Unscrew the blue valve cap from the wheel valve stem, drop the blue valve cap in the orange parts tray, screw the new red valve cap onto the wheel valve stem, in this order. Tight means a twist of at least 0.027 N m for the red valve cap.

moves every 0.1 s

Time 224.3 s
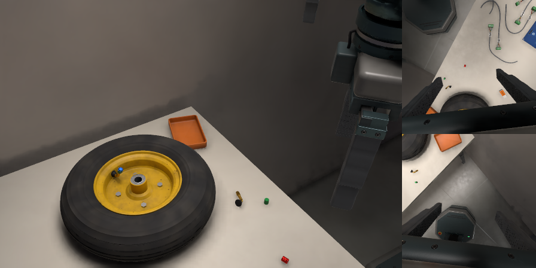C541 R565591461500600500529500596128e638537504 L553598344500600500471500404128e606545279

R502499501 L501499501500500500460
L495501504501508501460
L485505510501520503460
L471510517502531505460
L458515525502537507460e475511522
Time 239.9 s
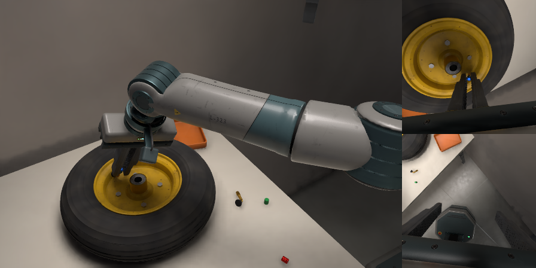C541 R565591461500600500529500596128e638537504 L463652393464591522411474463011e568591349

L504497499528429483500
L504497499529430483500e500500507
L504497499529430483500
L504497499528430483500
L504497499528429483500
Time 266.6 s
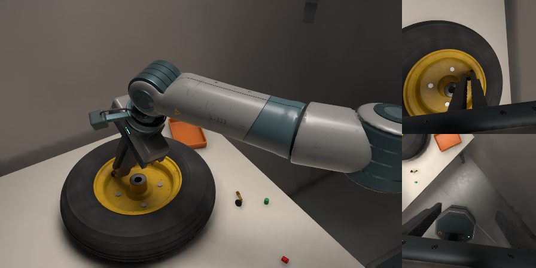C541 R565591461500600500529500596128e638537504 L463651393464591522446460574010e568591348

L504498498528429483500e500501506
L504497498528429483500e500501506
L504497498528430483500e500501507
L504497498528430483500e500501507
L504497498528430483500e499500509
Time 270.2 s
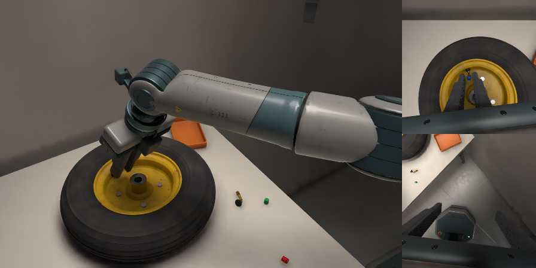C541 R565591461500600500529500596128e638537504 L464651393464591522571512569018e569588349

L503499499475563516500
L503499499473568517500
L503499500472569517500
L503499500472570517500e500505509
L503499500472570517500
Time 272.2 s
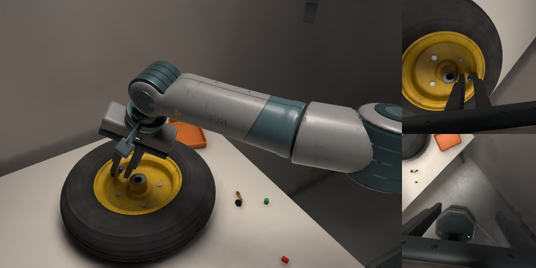C541 R565591461500600500529500596128e638537504 L464651393464591522411460520018e568591347

L503498500472571518500
L503498500471571517500
L502499499471570517500
L503499500472570517500
L503500499472570517500
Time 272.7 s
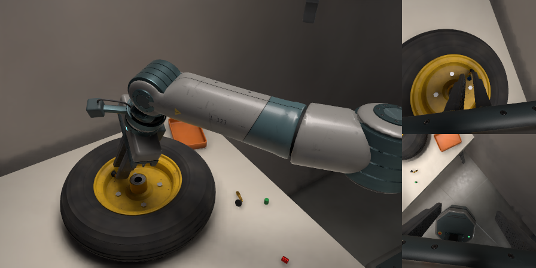C541 R565591461500600500529500596128e638537504 L463651393464591522469466589018e568592348

L503499500477559515500e500501505
L503499500484539510500
hold
L503498500497508502500
L503498499499503501493
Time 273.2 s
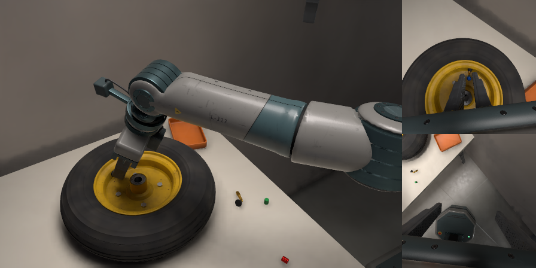C541 R565591461500600500529500596128e638537504 L463651393464591522523486596018e568591348

L503499499
L503499499500500500496
hold
L503499499500500500496
hold
hold
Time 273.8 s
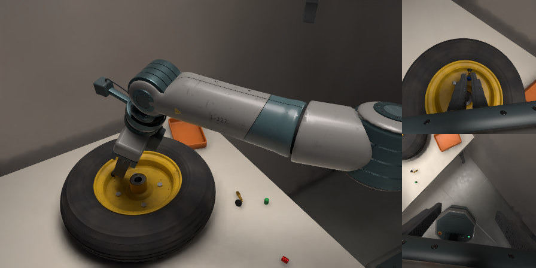C541 R565591461500600500529500596128e638537504 L463651393464591522524486596011e568591349

hold
L503499499509479495500
L503499499517458490500
L503499499524440486500
L504498499526433484500
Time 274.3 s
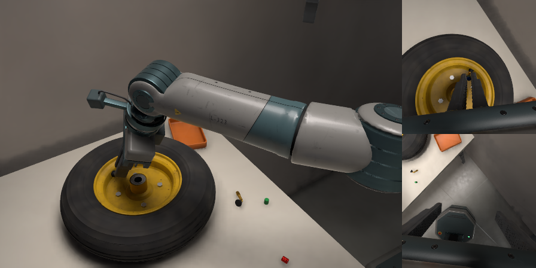C541 R565591461500600500529500596128e638537504 L463651393464591522480469593011e568591348

L504498499527431483500
L504498498528430483500
L504498498528430483500e500499506
L504498498528429483500
L504498498528430483500
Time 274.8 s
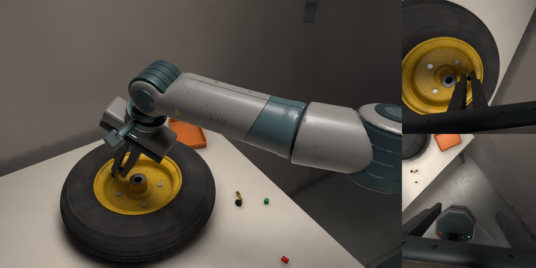C541 R565591461500600500529500596128e638537504 L463651393464590522412459522011e568591347

L504498498528429483500
L504498498528430483500
L504498498528430482500
L504498498528430482500e501501512
L504498498528429482500
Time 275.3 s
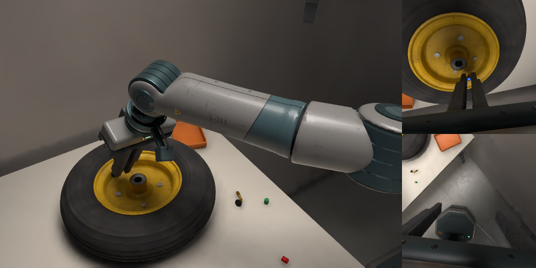C541 R565591461500600500529500596128e638537504 L463651393464590522430489430011e568590347

L504498498528429483500
L504498498528429483500
L504498498528430483500
L504498498528430482500
L504498498528430482500e502501511
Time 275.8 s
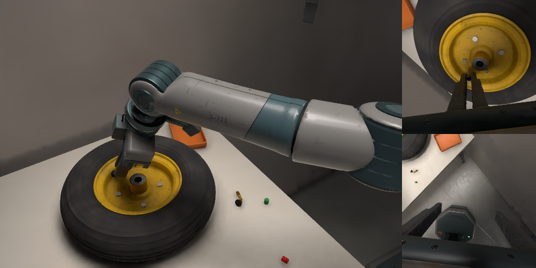C541 R565591461500600500529500596128e638537504 L463651393464590522518530406011e568590347

L504498498528429482500
L504498498528429483500
L504498498528429483500
L504498498528430483500
L504498498528430483500
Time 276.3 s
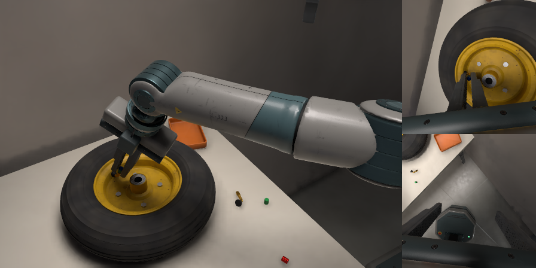C541 R565591461500600500529500596128e638537504 L463651393464590522588541477011e568589347

L504498499528430482500
L504498499528430482500e502502510
L504498499528429483500e500500509
L504498499526433484500e501498508
L504498498519450488500
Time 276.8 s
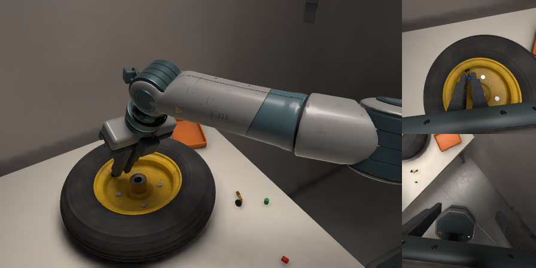C541 R565591461500600500529500596128e638537504 L463651393464590522577516562011e568588348

hold
L504498499505487497500
hold
hold
hold
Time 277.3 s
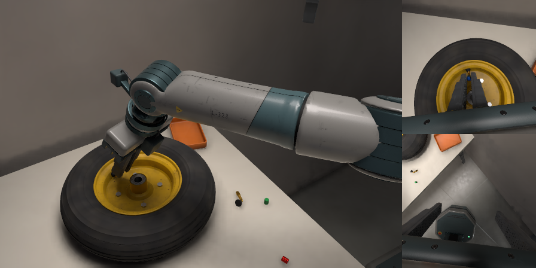C541 R565591461500600500529500596128e638537504 L463651393463590522559504581011e569587347

hold
L504498499499501500510
L504498499499501500507
hold
L503498500500500500500
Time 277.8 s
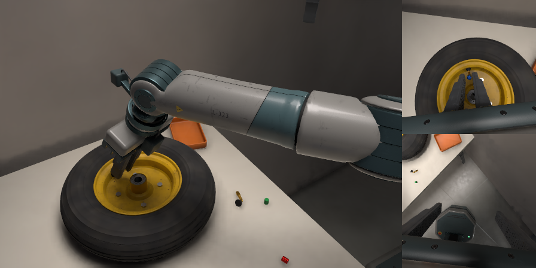C541 R565590461500600500529500596128e638537504 L464651393464591522559504581018e569587347

L503498500499503501500
L503499500492520505500
L503499499484540510500
L503499499478555513500
L503499500475563515500
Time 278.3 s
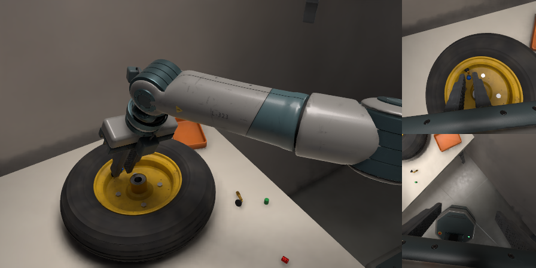C541 R565591461500600500529500596128e638537504 L464651393464591522584522549018e568587347

L503499500474566516500
L503499500473567516500
L503499499473567517500e499505507
L503499499473567517500
L503499500473567517500
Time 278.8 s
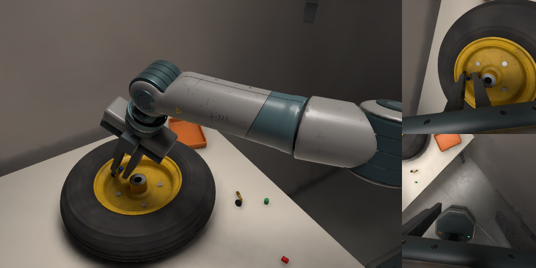C541 R565591461500600500529500596128e638537504 L464651393464591522579542456018e568589347

L502498500473567517500
L503499500473567516500
L503499499473567516500e500505509
L503500499473567516500
L503500500473568517500
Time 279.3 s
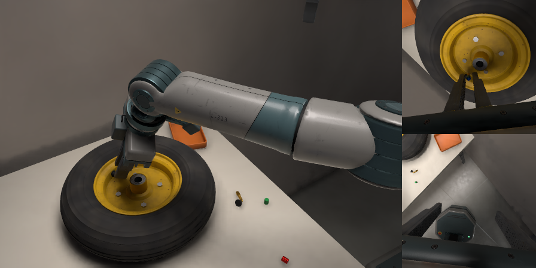C541 R565590461500600500529500596128e638537504 L463651393464591522512528405018e568589348

L503500500473568517500
L503499500473567517500
L503499499473567517500
L503498499473567517500e500503507
L503499499473567517500
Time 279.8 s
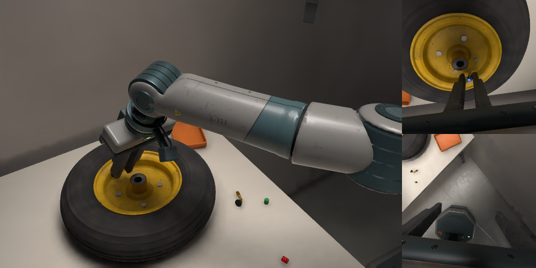C541 R565591461500600500529500596128e638537504 L464651393464591522423484439018e568591347

L503498500474564516500
L503498500481547512500
L503499500488528507500
hold
L503499500498504501493
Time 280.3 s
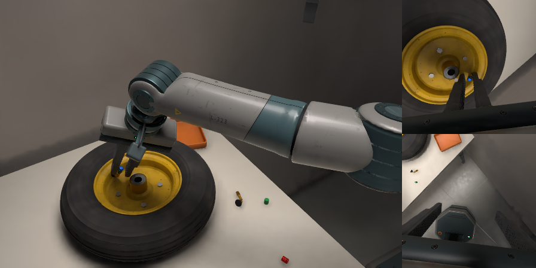C541 R565591461500600500529500596128e638537504 L464651393464591522407466488018e568591348

hold
L503499500500500500496
hold
L504499500500500500496
hold
hold
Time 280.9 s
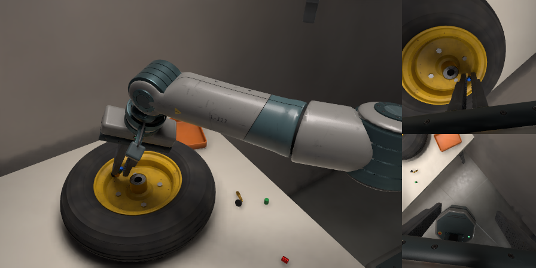C541 R565591461500600500529500596128e638537504 L463651393464591522407466489011e568591348

hold
L504499500508480495500
L504498500516460491500
L504498500523443487500
L504498499526437485500e499500505
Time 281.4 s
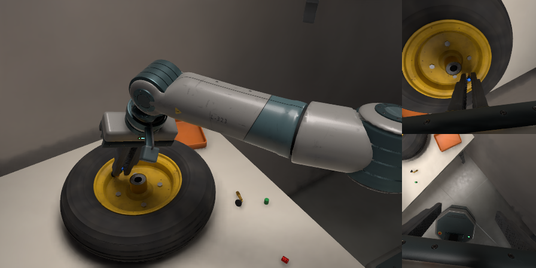C541 R565591461500600500529500596128e638537504 L463651393463591521414475456011e568591347

L503498499527435484500e501499509
L503498499527434484500
L503497499527433484500
L503497499527433484500
L503497499527433484500
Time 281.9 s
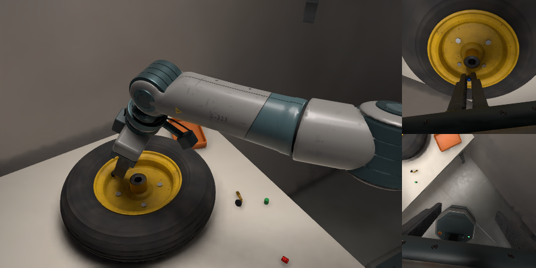C541 R565591461500600500529500596128e638537504 L464651393464591522472512405011e568589347

L503497499527433484500
L503497498527432484500
L503497498527432484500e500500508
L503497498527432484500
L503497498527433484500
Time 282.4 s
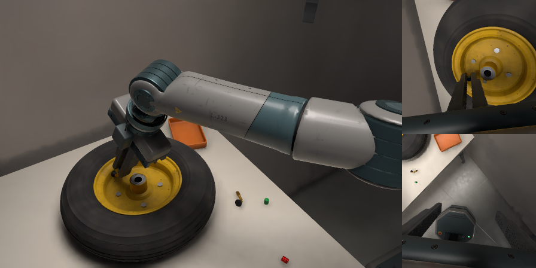C541 R565591461500600500529500596128e638537504 L464651393464591522559541430011e568589347

L503497498527433484500
L504497498527433484500
L504498498527433483500
L503499498527433483500e501502510
L503500499527433483500
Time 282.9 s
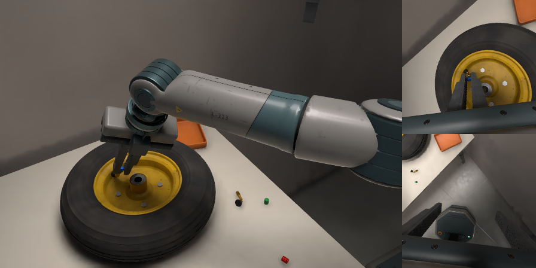C541 R566590461500600500529500596128e638537504 L464650393464591522591529529011e568588347

L502500499525436485500
L503500500519453489500
L503500500511472493500
hold
hold
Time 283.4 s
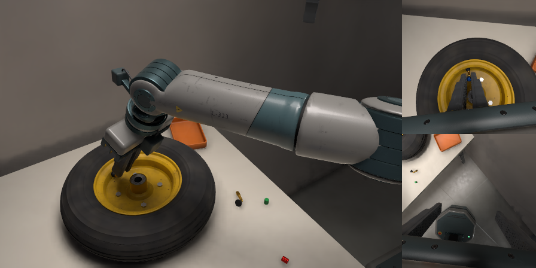C541 R566590462500600500529500596128e638537504 L464650393464591522561505579011e568587348

hold
R501499499 L502499499
L502499499
hold
hold
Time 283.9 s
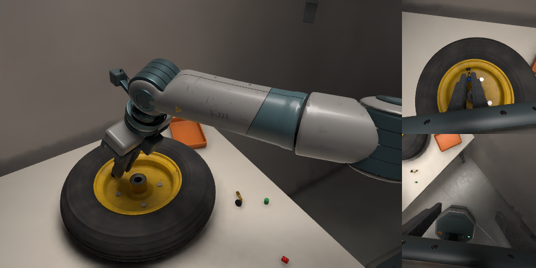C541 R565590461500600500529500596128e638537504 L464650392465591522560504580011e568588348

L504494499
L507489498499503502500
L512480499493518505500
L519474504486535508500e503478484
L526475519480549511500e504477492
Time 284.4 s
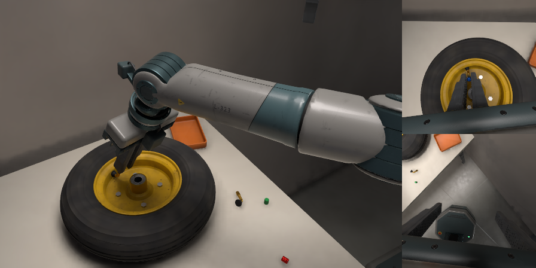C541 R565591461500600500529500596128e638537504 L465647392464591522566509574011e569583343

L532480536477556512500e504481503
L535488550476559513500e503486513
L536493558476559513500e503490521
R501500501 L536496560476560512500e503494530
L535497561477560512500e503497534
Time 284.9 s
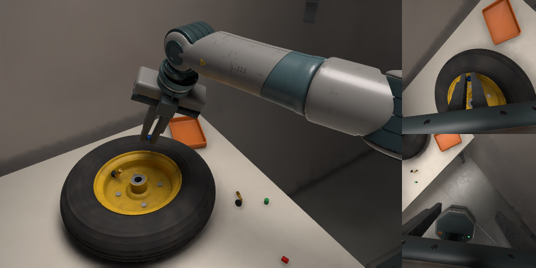C541 R565591461500600500529500596128e638537504 L478641410464591520593537495011e571575345

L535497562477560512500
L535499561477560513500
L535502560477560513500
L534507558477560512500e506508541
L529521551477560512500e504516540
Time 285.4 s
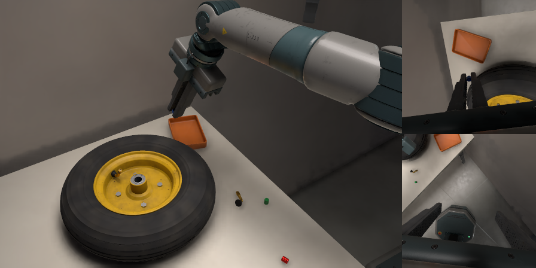C541 R565591461500600500529500596128e638537504 L491642434466592520550536421011e572575358

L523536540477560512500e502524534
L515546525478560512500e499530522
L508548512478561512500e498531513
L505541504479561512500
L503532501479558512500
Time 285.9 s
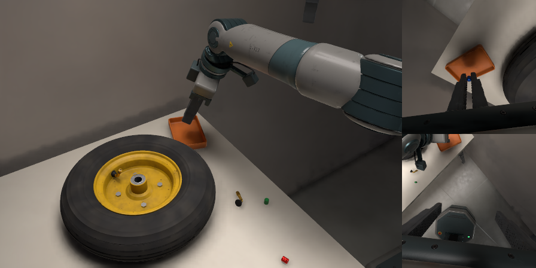C541 R565591462500600500529500596128e638537504 L496657445467593519470509405011e572583366

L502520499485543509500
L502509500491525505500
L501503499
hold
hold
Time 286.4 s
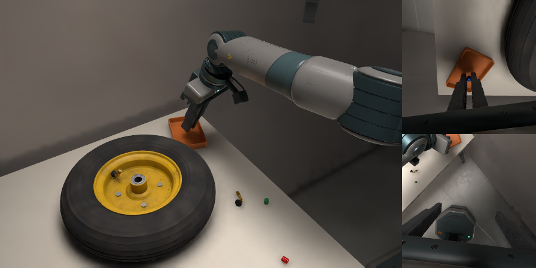C541 R566591462500600500529500596128e638537504 L497663445468593519437494423011e571587366

hold
L501505499
L502511499
L502514499
L501511499500500500510
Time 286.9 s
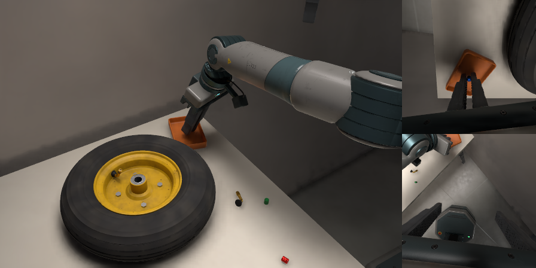C541 R565591462500600500529500596128e638537504 L497666445468593519437494423011e571589366

L501507499
hold
hold
hold
hold
L501487499
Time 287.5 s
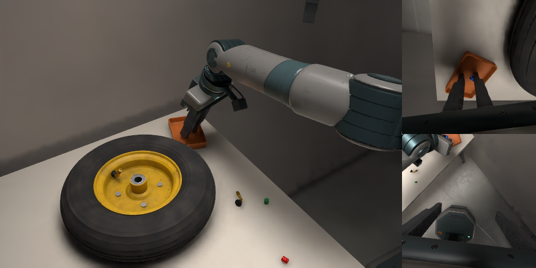C541 R566591462500600500529500596128e638537504 L497667445468593519437494423021e571590366

L503476497e502486499
L513467485
L525468471500500500509
L536475458501500500500
L542484450
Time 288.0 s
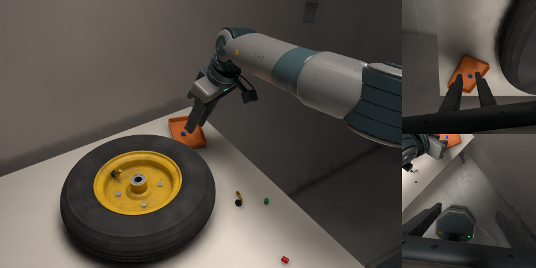C541 R566591462500600500529500596128e638537504 L502658438467593519437494423030e570580355

L545491446501500499500e502473431
L547494445501500498500
L547495445
L547497445
L546498444501500498500e512489438
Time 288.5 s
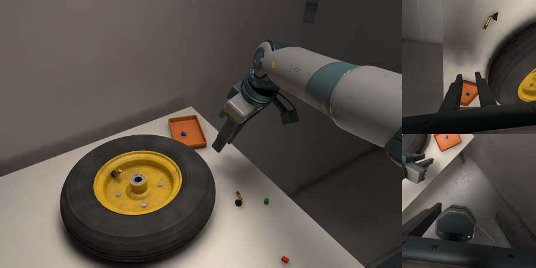C541 R565591461500600500529500596128e638537504 L517655420467592520437495422030e573570328

L544499443e515491438
L540501440
L537503439
L533505437500500498500
R501499500 L529508436e523509438
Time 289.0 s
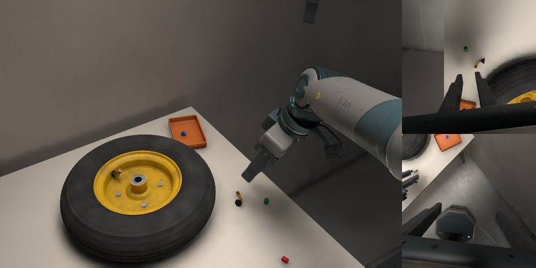C541 R565591461500600500529500596128e638537504 L534656395468592522437497422030e580568303

L526509434e527512436
L523510434501500499500e530514438
L523511433
L522511435501500499500e536525439
L520510440e536532443
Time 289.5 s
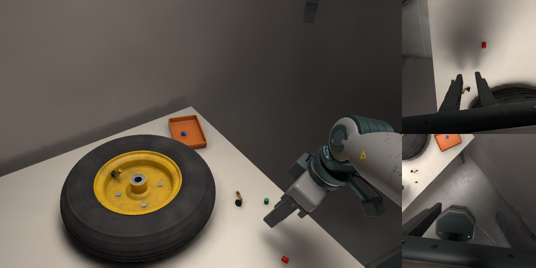C541 R565591461500600500529500596128e638537504 L542659371469592523437498422030e592574277

L518509447
L514507458500500499500
L511505468500500499500
L507502481
hold
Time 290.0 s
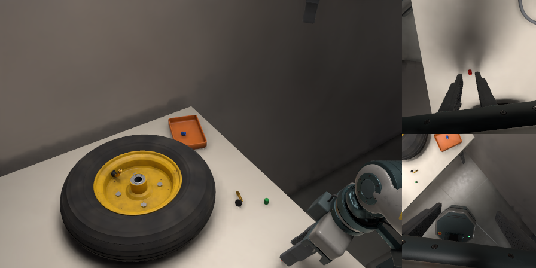C541 R565590461500600500529500596128e638537504 L548663353470592524437500422030e604583261

hold
L502499499
hold
hold
L498499502504500505496
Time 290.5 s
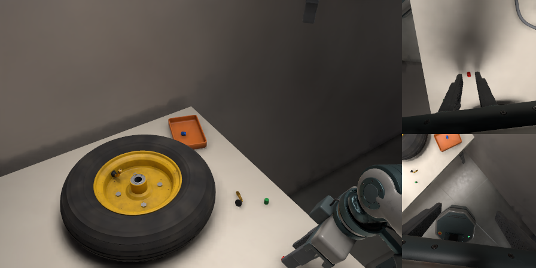C541 R565591461500600500529500596128e638537504 L548663352470593524437500422030e605583261

L495500505508500510500
L493501506512500515500
L493501507514500517500
L494503507515500518500
L495505507515500518500
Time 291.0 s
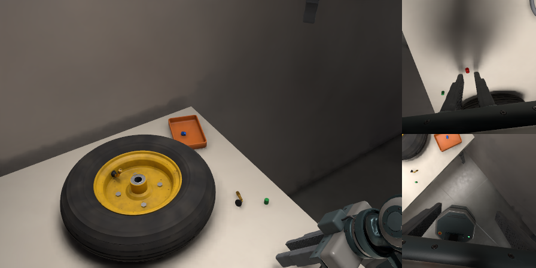C541 R565590461500600500529500596128e638537504 L545664354453580537437500422026e611590254

L497508505515500518500
L499509503514500517500
L502509502510500512500
L503507501
L502505501
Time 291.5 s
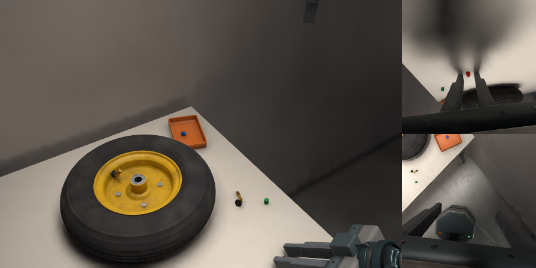C541 R565590461500600500529500596128e638537504 L544668355441565547438500422026e618599249

L501503501
L501502501
hold
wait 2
L501501501
L501500501500500499495
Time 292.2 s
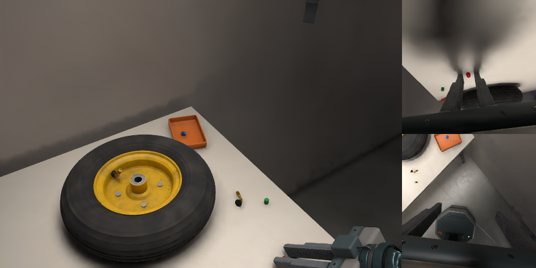C541 R565591461500600500529500596128e638537504 L545668355440564548437500422026e619600248

hold
L501500501500500499495
hold
L501500501500500500495
hold
